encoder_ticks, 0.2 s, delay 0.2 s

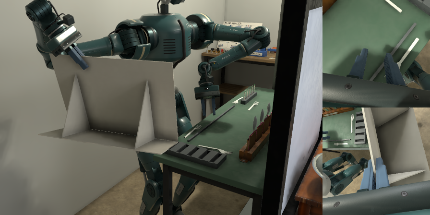R joints 118 108 -76 87 -64 114 -30, 259 -557 392, 37 46 -81, 47 -84 -26, 3. L joints 90 19 -128 136 23 -68 90, 309 13 88, 46 -34 -82, -73 -67 -13, 32. Torso joints 412. Base. Camera 1196 -1065 623, -70 62 -34, 67 74 -1
3388,3276,1178,3041,1320,3350,1706,3,3075,2261,591,3599,2307,1271,3073,32,412,0,0,2048

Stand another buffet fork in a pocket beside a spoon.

3389,3275,1180,3039,1323,3351,1707,0,3112,2201,587,3562,2433,1417,2930,32,411,0,0,2048
